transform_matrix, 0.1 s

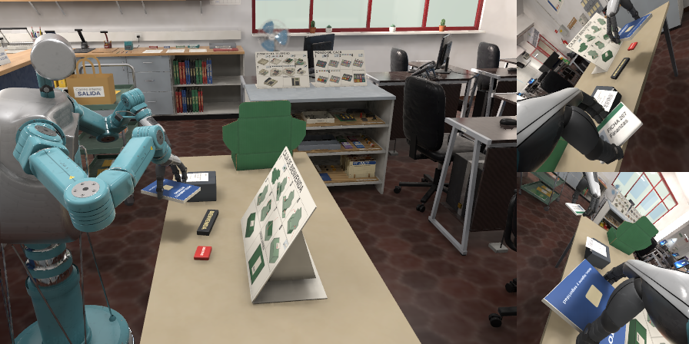R 422 -192 162, 0 0 -100, 64 77 0, 96, tips 14 -13 122, 21 104 125, 4 104 125. L 415 172 152, 0 0 -100, -71 71 0, 53, tips 15 -6 125, 21 -75 125, 4 -73 126. Base. Camera 311 -1407 715, 28 88 -39, 95 -31 0
right matrix: -0.767 0.642 -0.003 0.422 0.642 0.767 -0.002 -0.192 0.001 -0.003 -1.000 0.162; gripper: 0.096; thumb: 0.014 -0.013 0.122; index: 0.021 0.104 0.125; middle: 0.004 0.104 0.125
left matrix: -0.706 -0.709 0.001 0.415 -0.709 0.706 0.000 0.172 -0.001 -0.001 -1.000 0.152; gripper: 0.053; thumb: 0.015 -0.006 0.125; index: 0.021 -0.075 0.125; middle: 0.004 -0.073 0.126
base: 0.000 0.000 0.000

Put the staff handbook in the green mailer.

right matrix: -0.767 0.642 -0.003 0.421 0.642 0.767 -0.002 -0.192 0.001 -0.003 -1.000 0.162; gripper: 0.088; thumb: 0.015 -0.005 0.124; index: 0.021 0.095 0.127; middle: 0.004 0.103 0.125
left matrix: -0.705 -0.709 0.002 0.415 -0.709 0.705 0.000 0.172 -0.002 -0.001 -1.000 0.152; gripper: 0.038; thumb: 0.016 -0.018 0.124; index: 0.021 -0.067 0.124; middle: 0.005 -0.068 0.124
base: 0.016 0.063 -0.024
